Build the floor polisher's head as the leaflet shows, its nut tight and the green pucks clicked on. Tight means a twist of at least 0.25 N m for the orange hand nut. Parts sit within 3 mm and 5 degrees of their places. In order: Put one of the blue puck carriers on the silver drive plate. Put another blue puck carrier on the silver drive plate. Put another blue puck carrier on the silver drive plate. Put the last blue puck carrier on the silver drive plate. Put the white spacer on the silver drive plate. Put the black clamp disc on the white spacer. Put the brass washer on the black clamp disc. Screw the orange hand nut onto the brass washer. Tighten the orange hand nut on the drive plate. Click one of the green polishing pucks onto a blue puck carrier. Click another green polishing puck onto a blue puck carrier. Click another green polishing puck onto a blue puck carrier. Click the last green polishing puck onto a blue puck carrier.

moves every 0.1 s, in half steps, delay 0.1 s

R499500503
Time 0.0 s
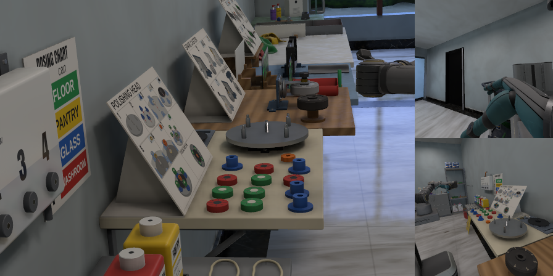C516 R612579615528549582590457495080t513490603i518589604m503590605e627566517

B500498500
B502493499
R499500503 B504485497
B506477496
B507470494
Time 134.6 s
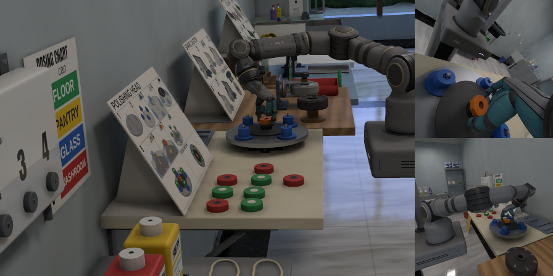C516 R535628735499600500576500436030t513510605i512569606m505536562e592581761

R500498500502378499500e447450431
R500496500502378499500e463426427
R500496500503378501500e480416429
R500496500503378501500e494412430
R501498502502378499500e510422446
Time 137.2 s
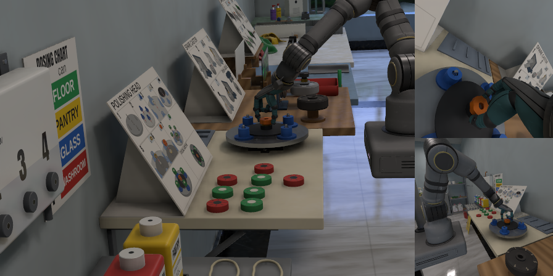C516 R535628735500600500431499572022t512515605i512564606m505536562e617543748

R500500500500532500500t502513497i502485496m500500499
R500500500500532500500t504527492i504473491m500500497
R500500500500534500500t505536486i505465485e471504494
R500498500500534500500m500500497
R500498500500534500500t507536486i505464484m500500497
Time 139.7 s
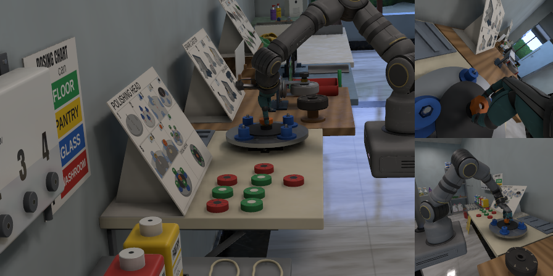C516 R534628735500600501514499599019t510518604i514562605m505537553e597549742

hold
hold
Rt514536485i505465485
hold
Rt513535485
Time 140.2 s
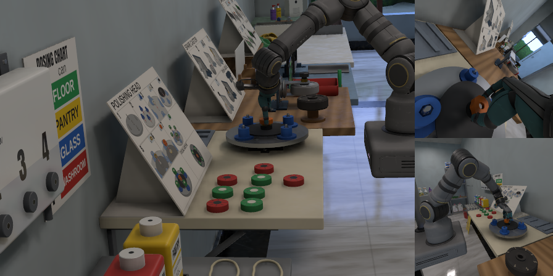C516 R535628735500600501511499599019t512517604i512562605m505537553e597548742

Rt506518496i502483496
Rt498500500i501500500
Rt498499500i501501500
Rt499499500i501501500
Rt500499500i500501500
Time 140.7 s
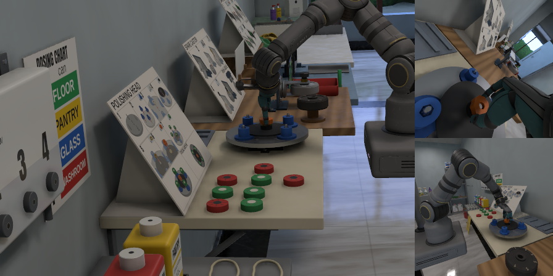C516 R535628735500600501511499599023t511515605i514565606m505537553e597548742

Rt500497499i500502500
Rt501491499i500508500m500499504
Rt502493500i500508500m500499506
Rt501496501i499504500m500499506
Rt501500501i499498500m500500505
hold
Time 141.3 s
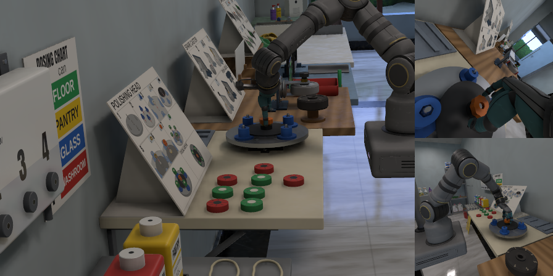C516 R535628735500600501512499599033t512508605i513572606m505536559e597548742

Rm500501502
Rt500501500
Rm500500501
hold
Rt500498500i500502500
R500494500t500493500i500507500
R500486500t500487500i500513500
R501472493t500484499i500515499
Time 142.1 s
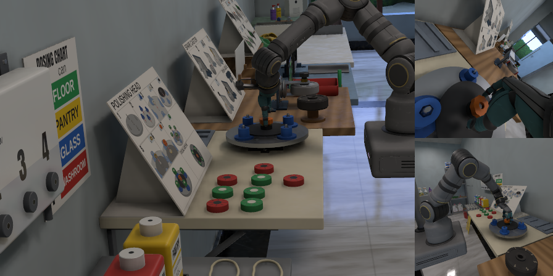C516 R535627735500600501512499599042t512502605i512577606m505536562e597548742

R501460481501498502500
R502456460501494506500
R502460435500488512500i500502500
R503472408500482516500
R505484391498478522500e503482468
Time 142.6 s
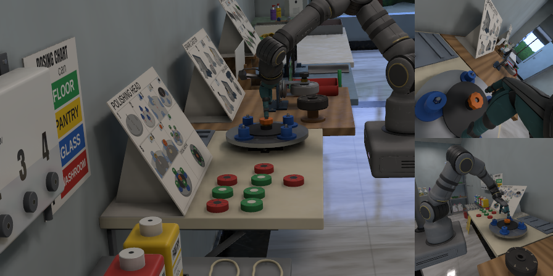C516 R535618722492600501504499600057t512491604i512586605m505536562e600543736

R506496381499474526500e498486469
R506504381498472529500
R504510385496470530500
R504514390494470529500
R505518391491470528500
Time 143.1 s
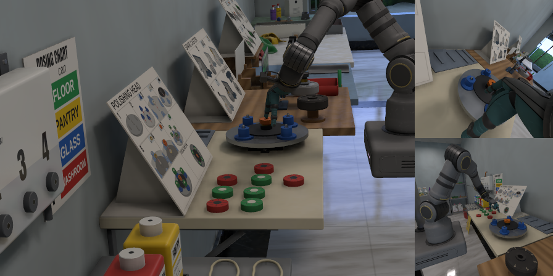C516 R535620697472596496483499599057t512491604i512586605m505536562e599541728

R504520390491470528500
R503524388491470528500e467514462
R501528389490472527500e458522459
R500530394488474523500e455528457
R498528404489480518500e455528454
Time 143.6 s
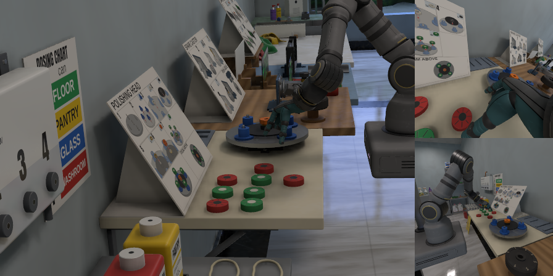C516 R535625671454587481462500592057t512491604i512586605m505536562e591544719

R497528421492484514500e459530457
R495526438494490510500
R493522460
R494516478
R495510491498498501500
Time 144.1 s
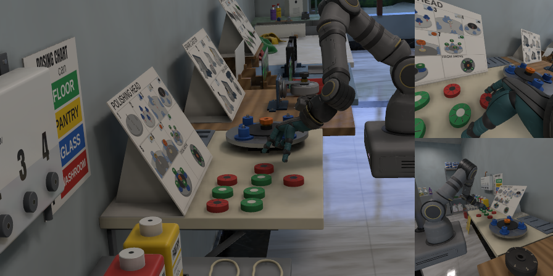C516 R533631657450583474455500589057t512491604i512586605m505536562e583550711

R496506498
hold
hold
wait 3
R492506498t500506501i500496501
R483516494t500507501i500495501
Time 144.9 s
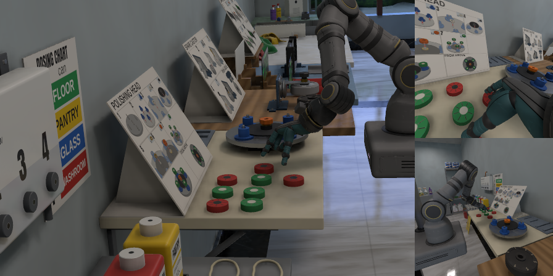C516 R533632657450582474454501589055t512492604i512584605m505536562e582551710

R471530486502500499500t500507500i500496500
R465540483502498499500t500504500i500500499
R468542484t500503500i500502499
R475540489i500503498
R485530495t500504500i500504499
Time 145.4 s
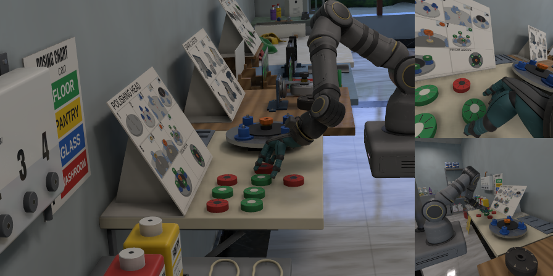C516 R526641653451583474454500589043t513501605i513577607m505536562e577558706

R493520499t501515500i501492501m500500498
Rt500499500i500504498m500500501
Ri500506498m500500501
R501500502i500509497m500500501
Ri500506498
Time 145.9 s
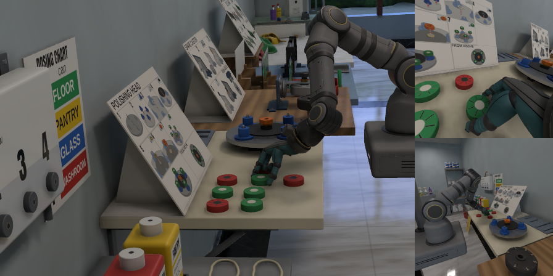C516 R525643653451583474454500589043t513501605i513577607m505536563e576560705

Ri500504498
Ri500504498
Rt500512501i500495501m500500499
Rt501527498i501480500m500500497
Rt503538493i502467497
Rt502529493i502472496m500500497
Rt500486499i499510497m500500502
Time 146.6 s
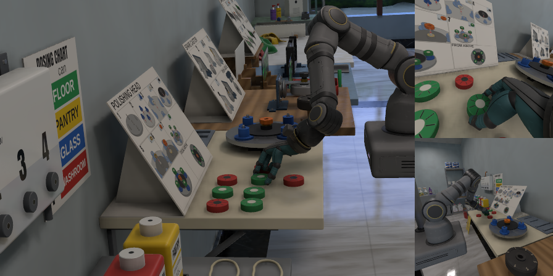C516 R525643653451583474454500589026t513514605i513569608m505537559e576560705

Rt500482499i499511496m500500503
Rt500505499i499509499
Rt502528496i501488502m500500499
Rt503542489i502468499m500500497
Rt500491500i500502498m500500501
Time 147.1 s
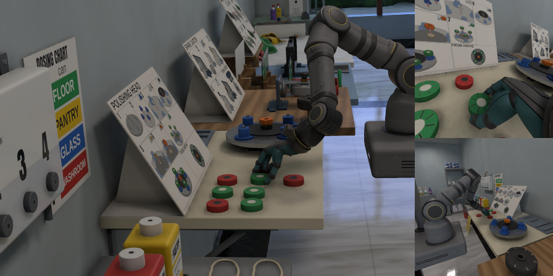C516 R525643653451583474454500589024t513519604i513575607m505536561e576560705

Rt500508498i500493500m500500501
Rt502523493i501479499m500500498
R499496503t503536487i502468497m500500497
R500490504t503532488
R500480509t503532488i503465494m500500497
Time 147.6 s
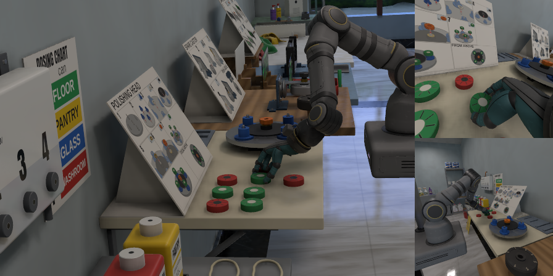C516 R525642653451583474454500589023t513520604i512575607m505536559e576560705

R499466526500502500500
R497454548500506500500m500500497e522466538
R497448575500510500500t503533487m500500497e532456553
R498450598500516500500e544452560
R497452612500520500500e552450558
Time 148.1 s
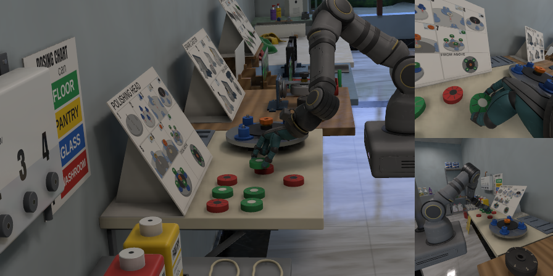C516 R525633665449583477458500591023t512519604i512573607m505537554e582551714

R497456619500524500500t504533486i503467494m500501499e557452552
R497460624500528500500e559456547
R498466626500530500500e559462540
R498468626502530499500e557468532
R496470627502532499500e554472527
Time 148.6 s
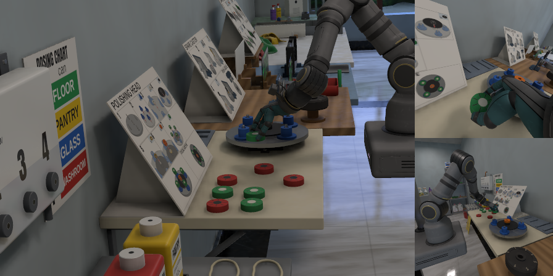C516 R524624693445583487479501598023t513520604i512574606m505537553e596541725

R496472627500532500500e550476522
R496474627500532500500e545480518
R496476627500532500500e538486515
R496480627502530499500e534490515
R494484628503528501500e526496517
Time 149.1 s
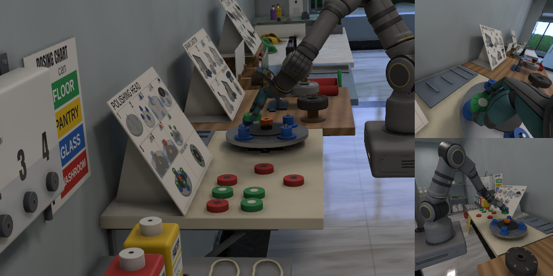C516 R524618726444583503505501600023t513520604i512574606m505537553e606537729

R495488625501526502500e520500519
R497494617500522500500e513504523
R497502603500516500500
R498514582502512499500
R498522561
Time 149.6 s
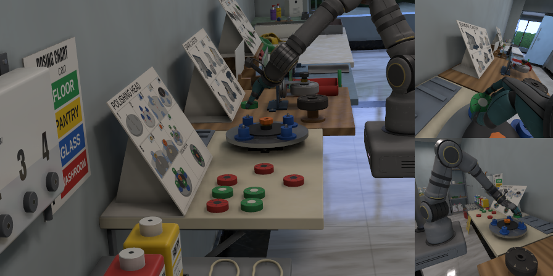C516 R523618748445583510519500598023t513520604i512574606m505537553e609538735

R498522533500504500500
R500518516
R500510504
hold
hold
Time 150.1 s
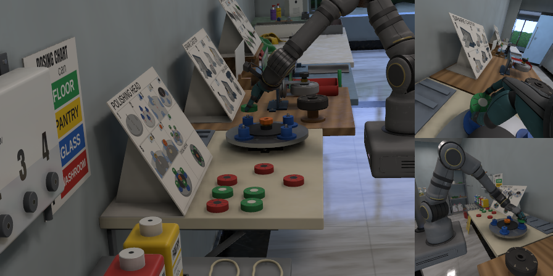C516 R523622753445583511521500598023t513520604i512574606m505537553e608540737

R500500500
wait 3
R497502499
R495504496
R494504494
R494504494
R494504494
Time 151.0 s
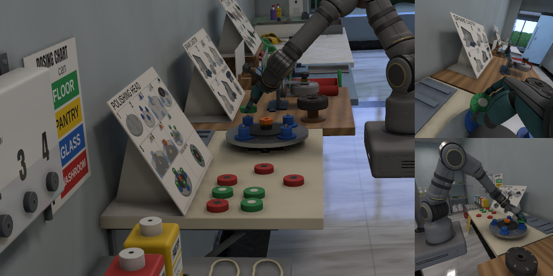C516 R522623752445583511521500598023t513520604i512574606m505537553e606540737

R494506494
R495508496
R499512498
R500514500
R500516500
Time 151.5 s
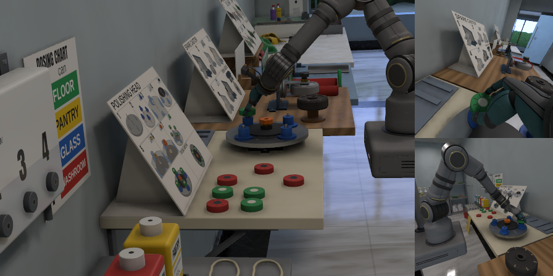C516 R521625751445583511521500598023t513520604i512574606m505537553e604542738

R500514500
R500514500
R501514502
R498516501
R498518501
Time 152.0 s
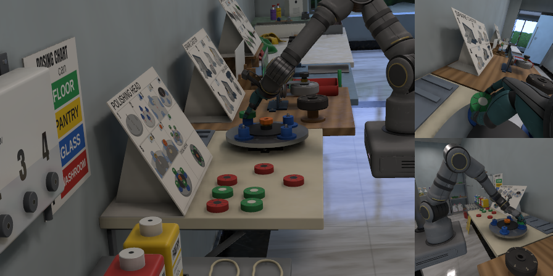C516 R522627751445583512521500598023t514520604i513574606m505537553e603543739

R498520501
R498520501499500498500t501531487i503465494m500500499
Rt501531487i502466494
R497510502
R497502502
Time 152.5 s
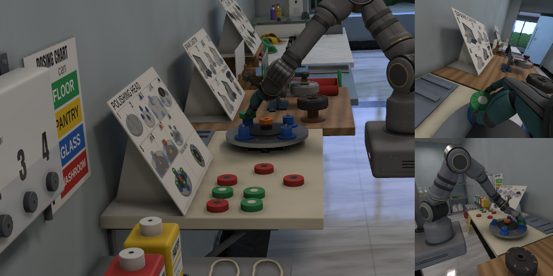C516 R522628751445582513521499598022t516521604i515574606m505537553e602543739

R497496502
R497492502
R499492503
hold
hold
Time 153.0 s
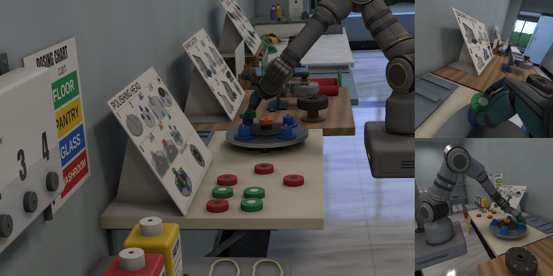C516 R521627751446583512521500598023t513520604i512574606m505537552e603543738

hold
Rt502517495i501483499
Rt501500500i501500500
R500490500t500499500i500501500
R500480496t500499500i500501501
R499466482t501499500i500501501e513488490
R498458464500496500500i500501500
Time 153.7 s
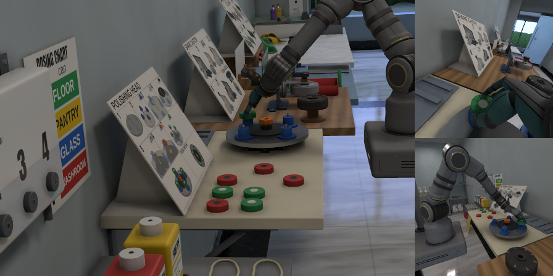C516 R521624750445583512521500598028t512517604i512578607m505537552e605541737

R495460434500492500500t500489500i500508498m500499504
R491470408500488500500t500478500i501510497m500499506
R489480389500484500500t500477500i501509498m500499507
R489490380500480500500t500483499m500500505
R489498375500476500500m500500504e471508482
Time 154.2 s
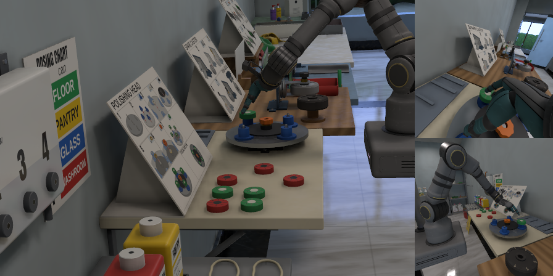C516 R519617726444583506509499600058t513492604i513589604m505536560e604539731

R489504372498474501500e465514483
R488508373498472501500e460516482
R488508373498470501500e457518476
R489510375500470500500e455522473
R489514375500470500500i500499500
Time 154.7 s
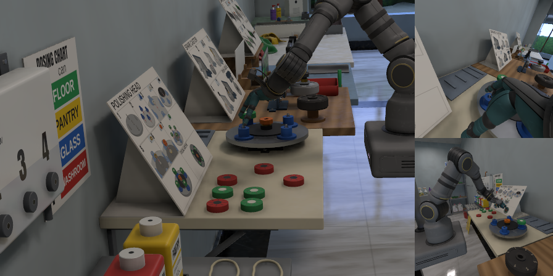C516 R517619699444583494489500599059t512491604i513589604m505536562e594543726

R487516376498470501500
R487518376498470501500
R488518378498472501500
R487520376498472501500
R485522377498474501500e455546445
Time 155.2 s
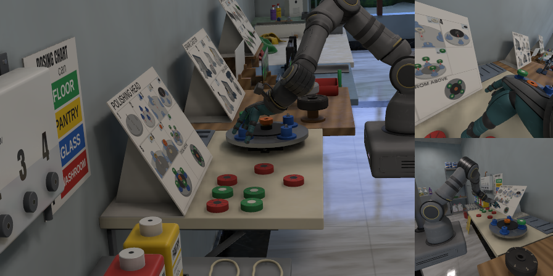C516 R513623670446582481467500594058t513491604i513587604m505536562e583550716

R486524379498476501500e457550441
R486524391499480503500e464550440
R486524402499484503500
R488524422498488501500
R489522440500492500500
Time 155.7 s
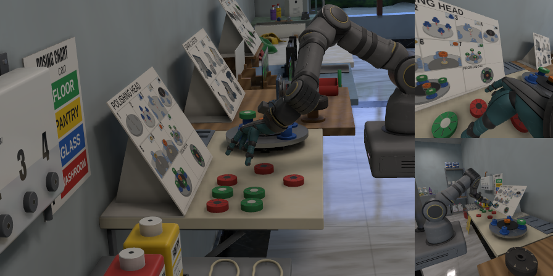C516 R510629645449582474453500588058t513491604i513588604m505536562e575561702

R490518462
R493512479
R496506493
R497502499
hold
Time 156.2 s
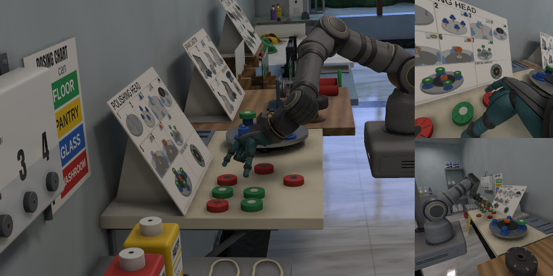C516 R509632639450582473452499588058t513491604i513588604m505536562e574565697

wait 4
R501500502
R498500501t500502500i499493501
R492506498t500507501i499491501
R484514493t500508501i500492501
R472528488497498499500t500507500
R465540483t500503501i500496501
